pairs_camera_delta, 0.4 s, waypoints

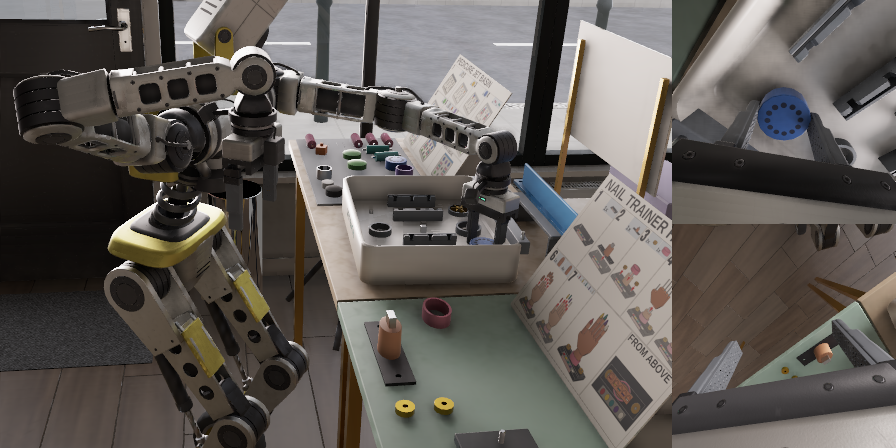R -126 -26 1189, -4 91 41, 34 -38 86, 110. L 305 41 1602, -4 91 42, -63 -35 69, 58. Base. Camera 740, 4 -91 -42

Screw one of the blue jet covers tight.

L: position x=+0 y=+0 z=+0 rotation rx=-1.5 ry=+37.6 rz=+17.2 grip=-5 | base forward=+0 left=+0 turn_left=+0.0
